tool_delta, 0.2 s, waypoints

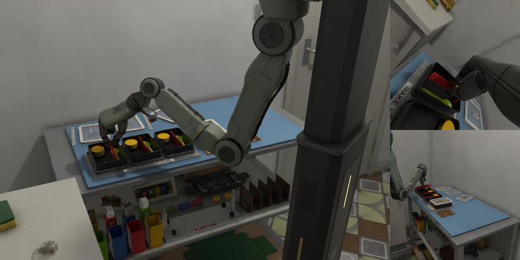R -302 685 1263, -23 95 21, -93 -14 -34, 0, tips 20 47 148, 22 64 150, 8 54 76, -14 52 68. Base. Camera 1599, 0 45 89, 100 -1 0

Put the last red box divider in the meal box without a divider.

R504499506t502508498i501492497m500499500r500500500
